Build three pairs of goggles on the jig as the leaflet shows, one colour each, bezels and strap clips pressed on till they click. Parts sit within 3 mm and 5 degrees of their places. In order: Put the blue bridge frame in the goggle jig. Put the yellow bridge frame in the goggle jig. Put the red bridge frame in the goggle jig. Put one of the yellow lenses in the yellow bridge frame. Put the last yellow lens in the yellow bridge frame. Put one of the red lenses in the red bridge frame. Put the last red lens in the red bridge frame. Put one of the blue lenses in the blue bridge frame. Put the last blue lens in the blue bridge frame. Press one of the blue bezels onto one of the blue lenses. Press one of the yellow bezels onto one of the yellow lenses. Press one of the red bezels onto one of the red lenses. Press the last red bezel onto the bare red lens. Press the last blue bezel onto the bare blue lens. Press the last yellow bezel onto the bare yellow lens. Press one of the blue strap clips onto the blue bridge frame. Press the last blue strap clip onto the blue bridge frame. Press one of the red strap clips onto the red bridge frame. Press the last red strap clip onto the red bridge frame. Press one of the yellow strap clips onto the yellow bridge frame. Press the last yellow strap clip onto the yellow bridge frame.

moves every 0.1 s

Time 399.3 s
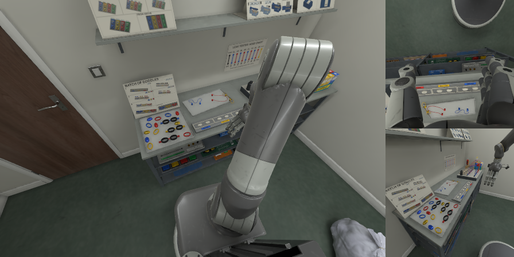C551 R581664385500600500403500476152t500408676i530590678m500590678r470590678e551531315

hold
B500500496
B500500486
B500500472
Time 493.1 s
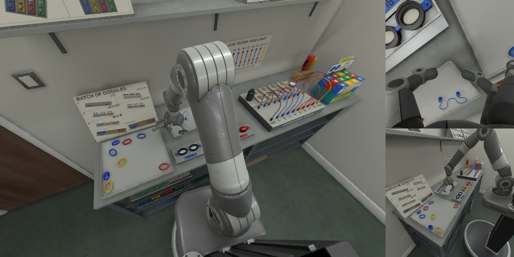C551 R471671383492600501402491519051t500462660i530624657m500536662r470625657e508534317

R448500494500489500500
R448500494501489500500
R448500494500489501500
R448499494500489501500
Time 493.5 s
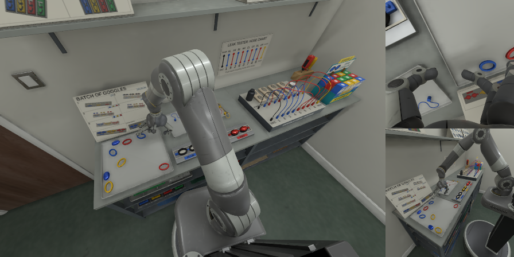C551 R447671380492600500400492502051t500462660i530624657m500536662r470625657e499539319

R449500495500489500500
R448500494500489500500e473516502
R448500494501489500500
R448500494501489500500
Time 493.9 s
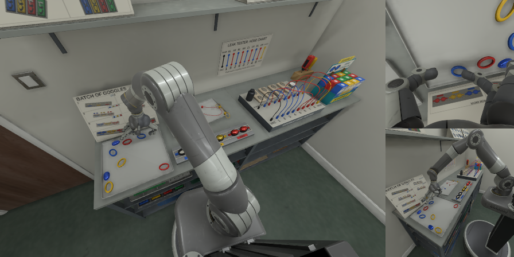C551 R424671377493600498401493485051t500462660i530624657m500536662r470625657e487547320

R448500494500489501500
R448500494500489501500
R448501494501489500500
R448503494501489500500
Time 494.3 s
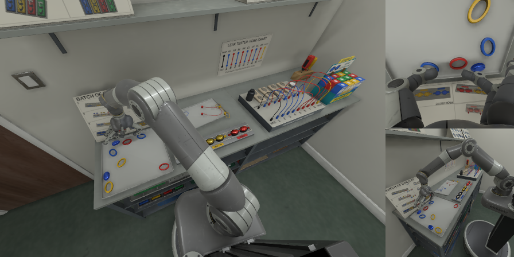C551 R400671375494600497406493468051t500462660i530624657m500536662r470625657e475559322

R449505494500490501500
R453509495500490501500
R460512496501489500500
R474515497501491500500
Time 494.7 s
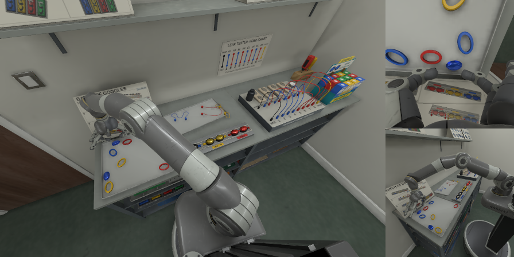C551 R380675372495600496412494453051t500462660i530624657m500536662r470625657e463577323

R487515499500494501500
R496509500
hold
R500499500
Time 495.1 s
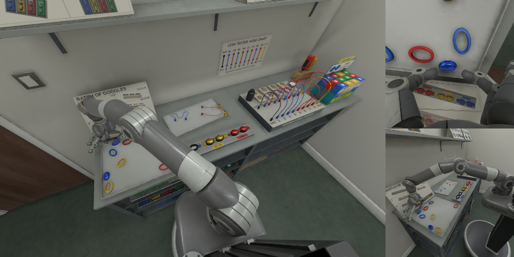C551 R376679372495600496415493448051t500462660i530624657m500536662r470625657e460583324

hold
hold
hold
R501506501500499500500
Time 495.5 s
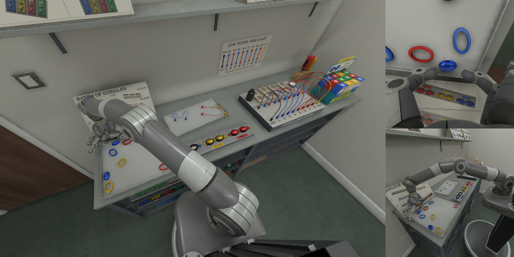C551 R376679372494600496415493448051t500462660i530624657m500536662r470625657e460582324

R502513503500498500500
R501514502
R500511501
R500508500
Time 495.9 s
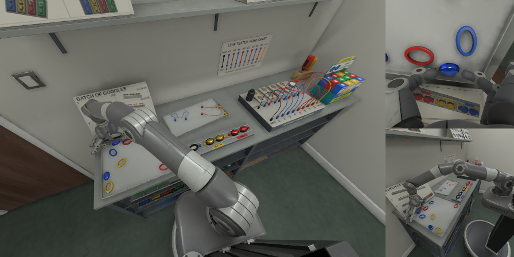C551 R377685373495600496416493446051t500462660i530624657m500536662r470625657e460586325

R501505500
R501503500
hold
hold
hold
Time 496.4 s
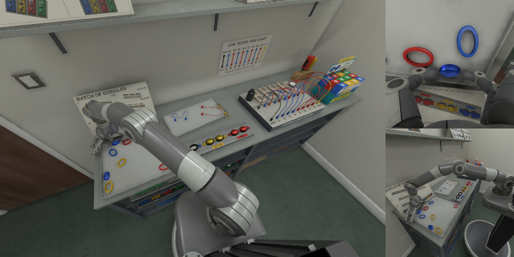C551 R377686372495600496416493446051t500462660i530624657m500536662r470625657e460586325

R500500500t500505498m500495498
hold
Rm500495498
Rm500496499
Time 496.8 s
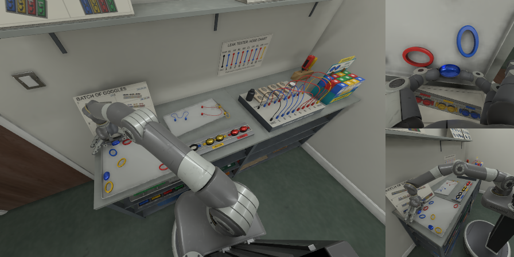C551 R377686372495600496416493446042t500466658i530624657m500531660r470625657e460586325

Rm500495499
Rt500497501m500495500
Rt500496501m500495500
Rt500502500m500499500
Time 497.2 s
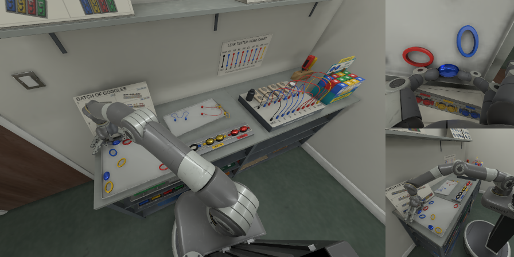C551 R377686372495600496416493446039t500464659i530624657m500526660r470625657e460586325

Rt500506498i500498502m500498498r500497503
Ri500494505m500497498r500493506
R500498500t500506498i500493506m500495498r500493506
R500495499t500504499i500492506m500494498r500493506
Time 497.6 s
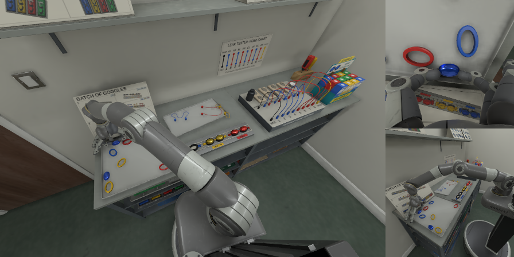C551 R377686372495600496416493446036t500468658i530619662m500528660r470619662e460586325

R500491499t500505499i500492506m500493498r500492506
R500488500i500492506m500492497r500492506
R500487500t500506498i500492505m500491496
R501486500i500492505r500493505
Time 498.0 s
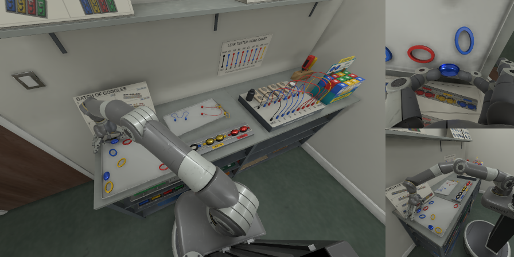C551 R377681372494600496416493446036t500468658i530609669m500528660r470611668e460584324

R501489500i500492505r500493504
R500494501i500492505r500495503
Ri500492504
Ri500493503r500496502
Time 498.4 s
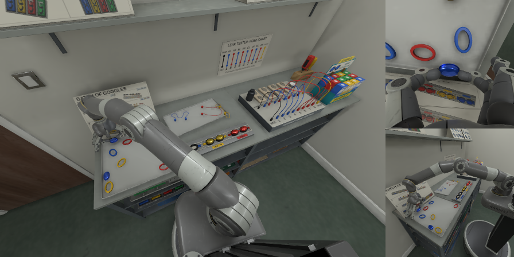C551 R377678372495600496416493446036t500468658i530599674m500527660r470605672e461582324

hold
R505495499i500496502r500496502
R513486497r500496502
R525481495
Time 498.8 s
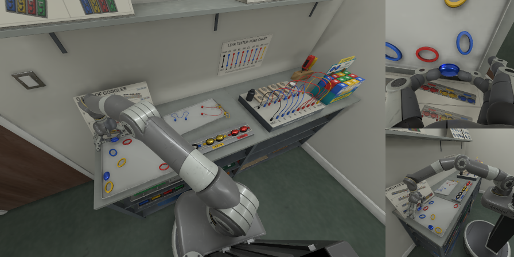C551 R381674372494600496416493446036t500468658i530595676m500527660r470600674e463577324

R538486494500501500500r500496502
R547492492
R551495491500501500500e529458491
R552497490500501500500
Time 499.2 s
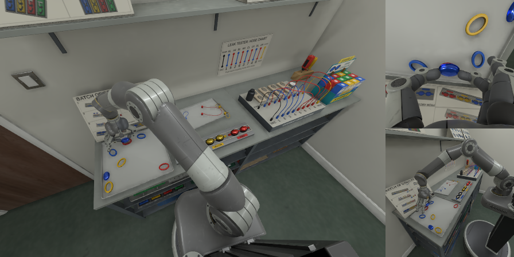C551 R402671368493600497415493448036t500468658i530594676m500527660r470597676e475557321

R552499491500502499500
R552500491
R553500491499501499500
R553499490499501499500
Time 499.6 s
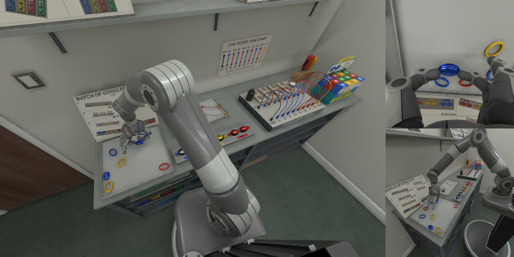C551 R425671364494600497414493450036t500468658i530594676m500527660r470597676e489543317

R552499491499501499500
R552500491499502499500
R552500491
R552500490500501499500
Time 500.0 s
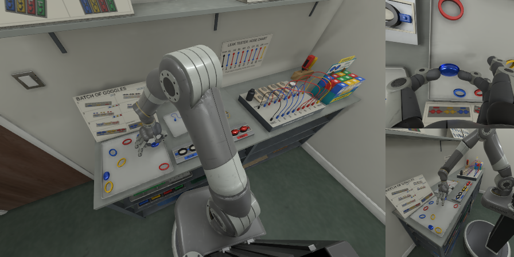C551 R449671360494600497413493451036t500468658i530594676m500527660r470597676e502534313

R553500490500501499500
R553500491499502499500
R552501491
R550503491
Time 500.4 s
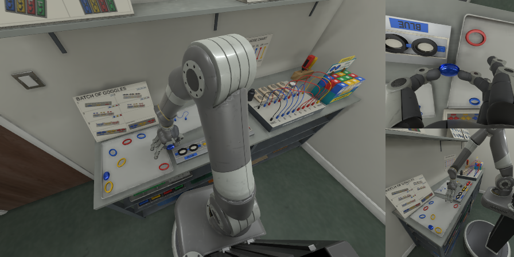C551 R472671356494600497412493453036t500468658i530594676m500527660r470597676e514528307

R547505492500501499500
R539508493500502499500
R525511496
R513510498
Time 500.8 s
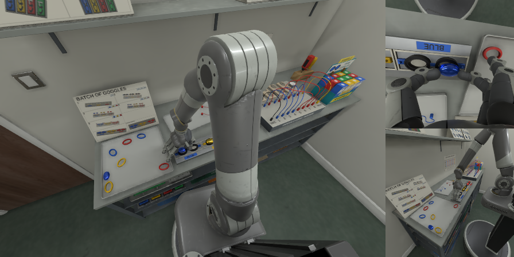C551 R487675353494600497411493454036t500468658i530594677m500527660r470597676e520526305

R505505499
hold
R500500500
hold
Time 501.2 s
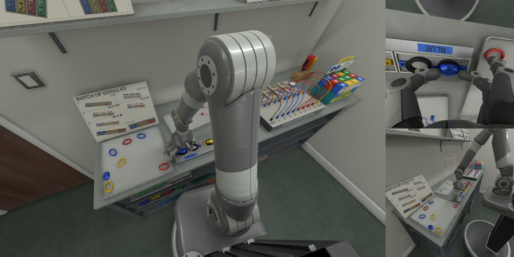C551 R488676353494600497411494454036t500468658i530594677m500527660r470597676e520526306

hold
R500501501
R500503501
R500504501
R500503500
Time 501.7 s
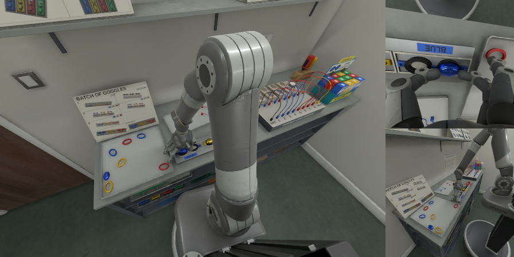C551 R488677353495600497411494454036t500468658i530594677m500527660r470597676e520527307

R500502500
R500502500
hold
hold
Rt500503499m500495499r500499500
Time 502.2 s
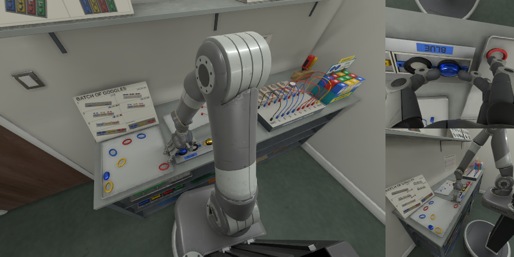C551 R487678354495600497411494454036t500468658i530594677m500527660r470597676e519527308

Rt500501500m500499500r500499500
Rt500499500m500501500r500501500
Rt500497500m500503500r500501500
Rt500495500m500504500
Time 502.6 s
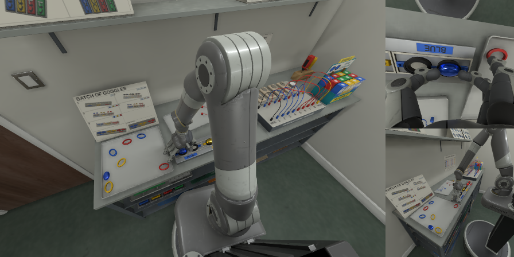C551 R487678354495600497411494454038t500467658i530594677m500528660r470597676e519527308

Rt500494501i500506497m500507501r500505497
Rt500496501i500516491r500515491
Rt500498501i500520489r500516490
Ri500520488r500516489
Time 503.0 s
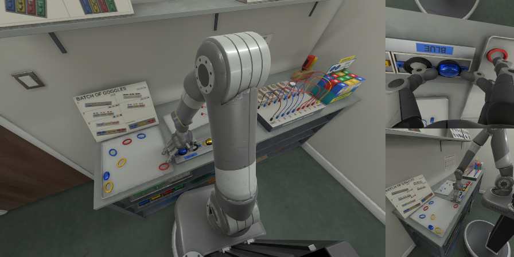C551 R487678354495600497411494454049t500462659i530608669m500535661r470609669e519527308

R500499500i500514490r500514489
Rt500501500i500510492r500511491
hold
R499496499500499500500i500504497r500504497
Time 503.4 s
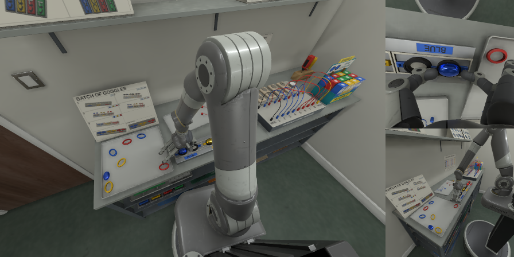C551 R487678354495600497411494454049t500462659i530623658m500535661r470623658e519527308

R494487498500498500500
R484482495499495500500
R469487490499489500500i500502498e490498492
R458494486498484499500i500502498
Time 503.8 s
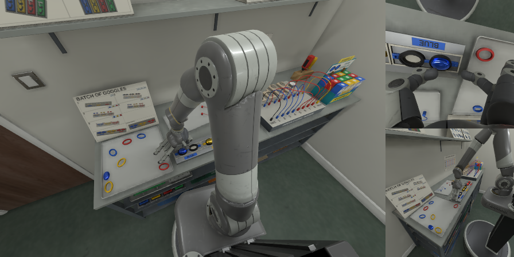C551 R480672351495600496416493446049t500463659i530623659m500535661r470625657e518525303

R453497484498483498500
R454498484498483498500
R454499484498483499500i500503497
R454500485498483499500
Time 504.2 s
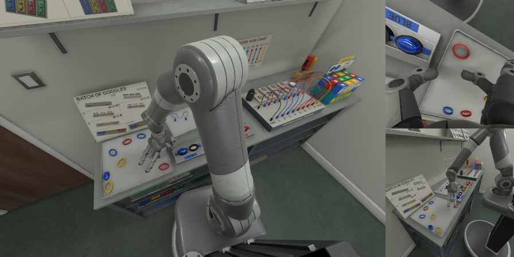C551 R459671344500600492433494426049t500463659i530623659m500535661r470625657e509528306

R453500485499483499500
R453500484499483499500
R454500484499483499500
R454500484499483499500
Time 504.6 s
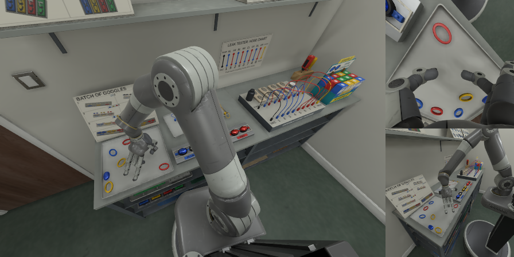C551 R438671337505599491455494411049t500463659i530623659m500535661r470625657e498534309

R454500484499483499500
R453500484499483499500e470518501
R454500485500483498500
R454501484500483498500
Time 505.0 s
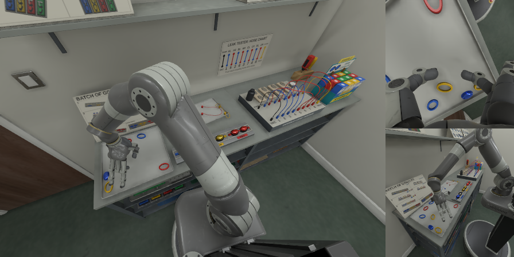C551 R418671329510599491480493402049t500463659i530623659m500535661r470625657e485542310

R454501484500483499500
R454502484500483499500
R454504484500483498500
R456507485500483498500
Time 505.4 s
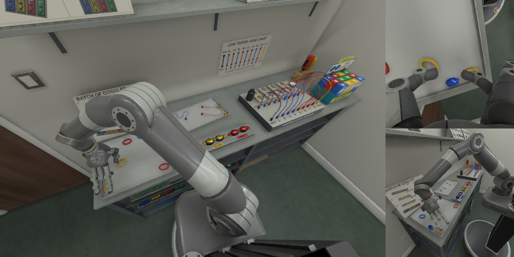C551 R397672322516599494507493401049t500463659i530623659m500535661r470625657e470554309

R461510486501483499500
R470513489501485499500
R482515493501488499500
R492513497501492500500
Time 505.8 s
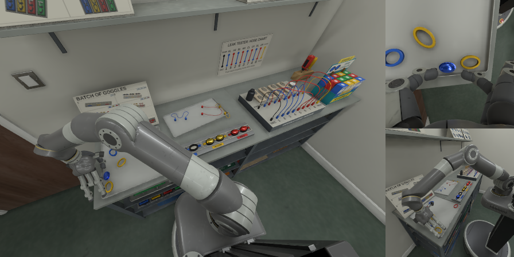C551 R384677317520598499530493405049t500463659i530623659m500535661r470625657e459566306

hold
R500501500
hold
hold
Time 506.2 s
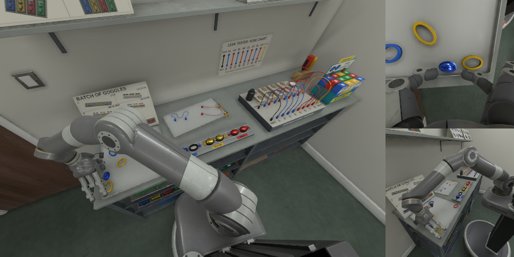C551 R383679317519598500532494406049t500463659i530623659m500535661r470625657e458567306

R500506501
R500512502
R500514502
R500511501
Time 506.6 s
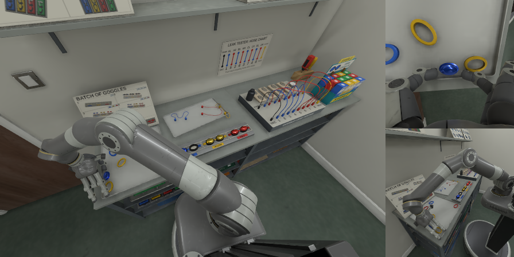C551 R383683318519598500532494406049t500463659i530623659m500535661r470625657e457570307

R500507500
R500505500
R500503500
hold
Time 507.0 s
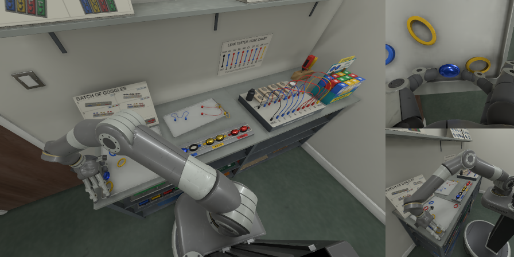C551 R383686318519598500532494406049t500463659i530623659m500535661r470625657e456571307

R500500500
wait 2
Rt500504499i500502498m500496500
Rt500505499m500495500
hold
Rm500494499
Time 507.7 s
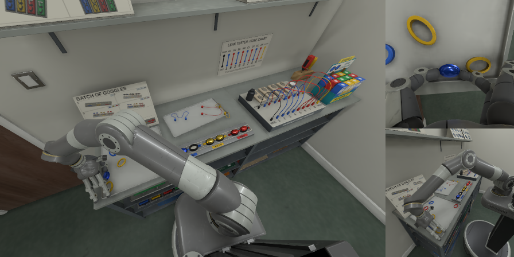C551 R383686318519598500532494406040t500467658i530622660m500531660r470625657e456571307

Rt500507500m500494500
hold
Rt500501499m500499499
Rt500502498i500501499m500495497r500496503
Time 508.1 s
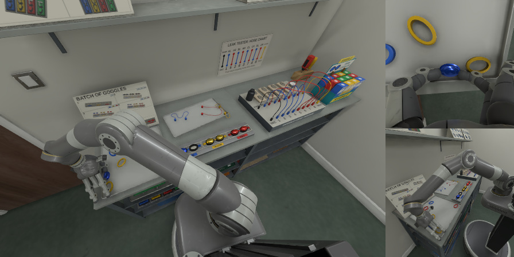C551 R383686318519598500532494406036t500469659i530621660m500529661r470625657e456571307

Ri500498501m500494497r500493506
R501497500t500503499i500497503r500493506
R500493501t500504499i500496503m500493498r500492506
R500489500t500505498i500497502r500492506
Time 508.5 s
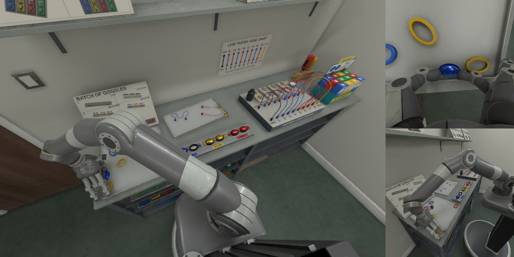C551 R383684318519598500532494406036t500469658i530616664m500528660r470616664e457570307

R500487500i500495503m500492497r500492506
R500486500t500506498i500492505m500491497r500492505
R500487500i500492505r500492505
R500492500t500504498i500492505m500493497r500492505
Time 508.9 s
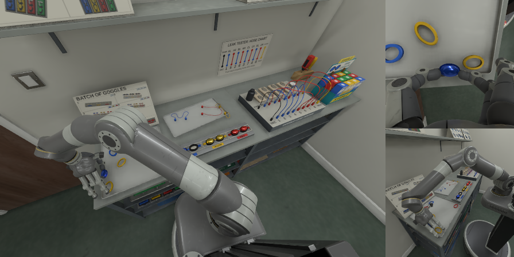C551 R383678318519598500532494406036t500469658i530608670m500528660r470606671e458567306

Rt500503499i500492504m500495498r500494503
Ri500496502r500498501
Ri500501500r500502499
R502498500i500504498r500504498
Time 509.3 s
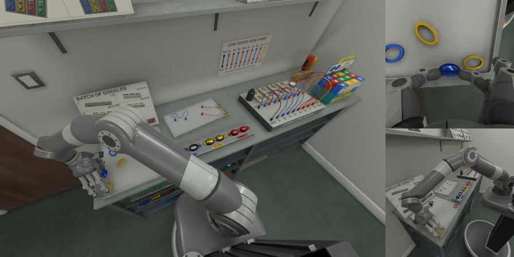C551 R383678318519598500532494406036t500469658i530604672m500528660r470604672e458567306

R508490503500502500500
R516483506500506500500i500502498r500502498
R530483511499511500500
R542489515499514500500
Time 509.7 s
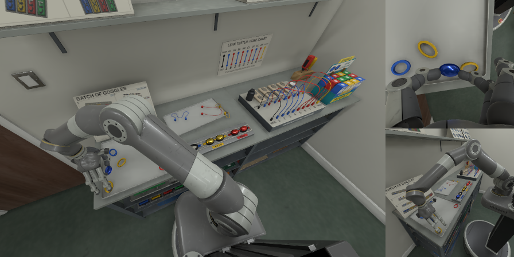C551 R393672322518598497520493402036t500469658i530606670m500528660r470606670e465560308

R547494517500515500500
R548496516500516499500i500499501r500500501
R548498516500516499500t500504498i500497502m500494497r500497502e528476503
R548499518499516500500i500494504m500493497r500494504e528478502
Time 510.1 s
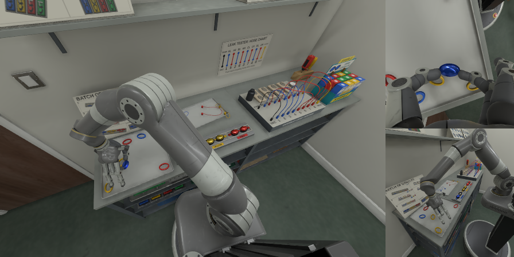C551 R414671329517598493496494400036t500469658i530605671m500528660r470605671e478547311

R549499518499516500500t500505498i500492504m500492497r500494503
R548500517500516499500i500493504m500491497r500494503
R548500517500516499500i500494503m500492497r500495502
R547500517499515499500t500504498m500493497r500495502
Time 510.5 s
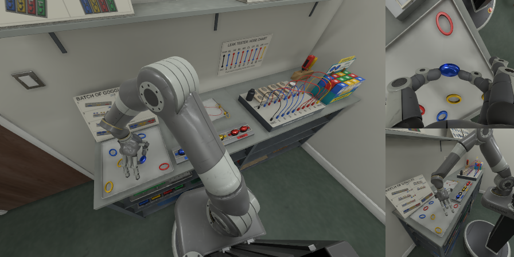C551 R436671337515598489471493404036t500469658i530597675m500528660r470598675e491539312

R548499517499515499500t500503499i500500499m500496498r500499500
R548500517500516500500i500505497r500504498
R548500516500516500500i500508496r500507496
R548499516500515499500i500508496r500508496
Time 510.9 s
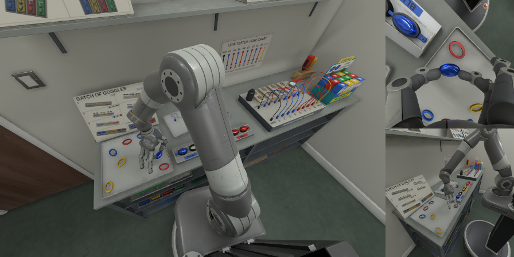C551 R457671344511598485449493414036t500469658i530602673m500529660r470601673e503533311

R547500517500515499500
R548500517500516499500i500503498
R548500517500516500500i500502499r500502499
R548500516500516500500i500502499
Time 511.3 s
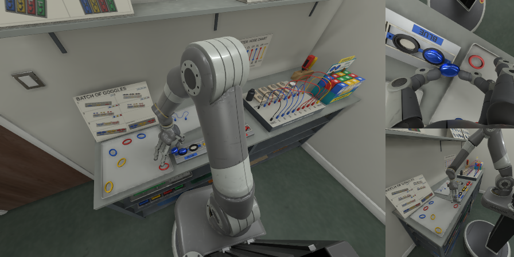C551 R478671352507598483429493430036t500469658i530606670m500529660r470606670e513530311

R548501517500516499500
R547502516500515499500e513498502
R544504515500515499500e511499504
R538506513500515500500e510501507
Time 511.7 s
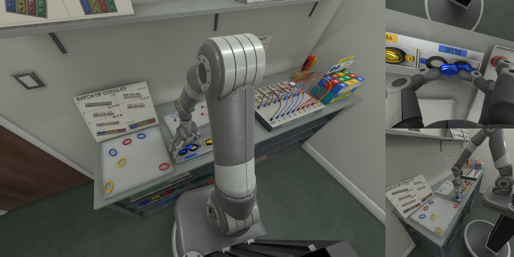C551 R498672359503598481414493449036t500469658i530607670m500529660r470606670e520529312

R526509509500512500500e507503508
R514510505500508499500
R506507502500504499500
hold
